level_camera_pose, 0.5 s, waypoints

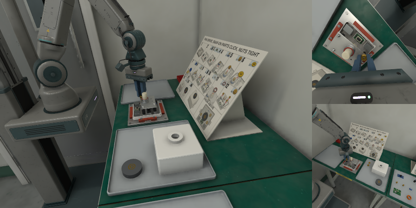R -90 304 678, 0 100 0, -81 0 59, 16. Base. Camera 376, -4 47 88, 100 9 0
R477576419500600500419500559016 B500500500

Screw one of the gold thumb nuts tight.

R478576419500600499516501599000
